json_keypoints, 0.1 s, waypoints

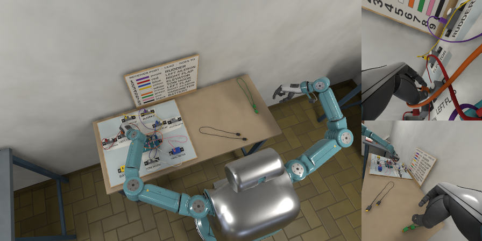R 474 -390 242, -4 31 -95, 75 64 18, 15, tips 15 26 124, 15 68 126, 7 44 74. L 653 508 61, 12 51 -85, -98 -9 -20, 1, tips 12 -37 123, 19 -60 127, 7 -45 63. Base. Camera 23 322 1356, 41 -12 -90, -33 -95 -2
{"right": {"points": [478.0, -427.1, 356.1, 460.7, -400.9, 239.0, 486.6, -378.8, 245.2], "thumb": [15.3, 26.2, 124.2], "index": [15.5, 67.8, 125.6], "middle": [6.5, 43.9, 74.2]}, "left": {"points": [637.9, 447.7, 163.9, 642.7, 507.4, 59.4, 662.9, 509.3, 63.5], "thumb": [12.5, -37.0, 122.7], "index": [19.5, -60.4, 126.5], "middle": [6.9, -45.0, 63.0]}, "base": [0.0, 0.0, 0.000]}

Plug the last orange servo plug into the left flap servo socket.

{"right": {"points": [479.2, -426.5, 355.9, 461.4, -400.7, 238.7, 487.9, -378.6, 244.8], "thumb": [15.3, 25.4, 124.8], "index": [15.4, 68.0, 125.6], "middle": [6.5, 43.8, 74.2]}, "left": {"points": [633.1, 450.6, 155.6, 640.3, 510.4, 51.3, 659.7, 512.3, 55.7], "thumb": [17.3, -54.4, 116.3], "index": [19.7, -36.0, 116.2]}, "base": [-0.2, -0.3, 0.000]}
